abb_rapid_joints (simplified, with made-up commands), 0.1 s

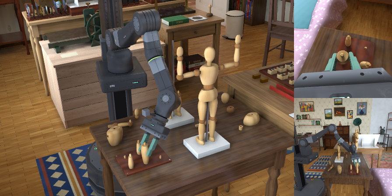R joints -11 72 62 -54 46 110, 780 -32 807, 31 -53 -79, -86 -50 0, 34. Torso joints 466. Base. Camera 1894 -256 1638, -87 19 -46, 24 97 -5
MoveAbsJ [-11.0,71.7,62.3,-54.1,46.2,109.6], v10, fine, tool0;
g_MoveTo 34.2;
Set_torso [466.2];
Set_base [0.0,0.0,0.0];

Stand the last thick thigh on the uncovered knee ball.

MoveAbsJ [-11.0,71.6,62.4,-54.0,46.2,109.6], v10, fine, tool0;
g_MoveTo 30.3;
Set_base [0.0,-0.2,0.0];
